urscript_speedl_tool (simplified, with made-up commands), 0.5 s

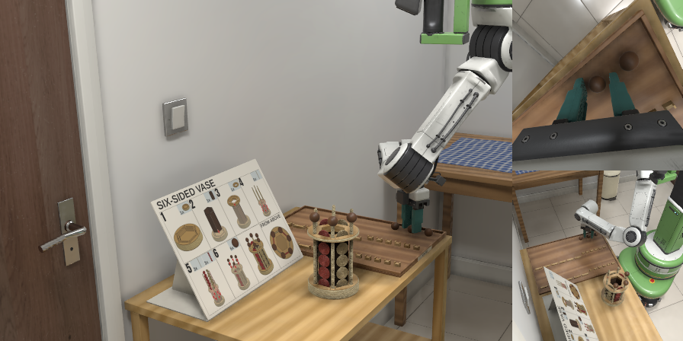R 431 748 1919, 0 100 0, 43 0 -90, 35. Base. Camera 774, -1 28 96, 100 3 0

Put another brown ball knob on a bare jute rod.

speedl(in_tool([0.000, 0.002, 0.005, 0.00, 0.00, 0.00]), a=5)
rq_move(168)
set_base([0.000, 0.000, 0.000])
